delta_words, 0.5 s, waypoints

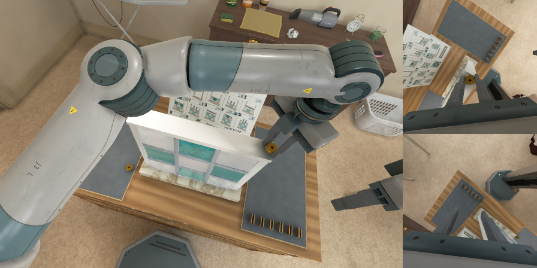R 392 427 81, 0 100 0, -96 0 -27, 67. L 230 441 213, 0 100 0, 43 0 -90, 29. Base. Camera 878, 9 87 48, 100 -10 0

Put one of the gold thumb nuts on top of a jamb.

R right 0 close 26 L down 2 tipaway 0 open 11 B500500500
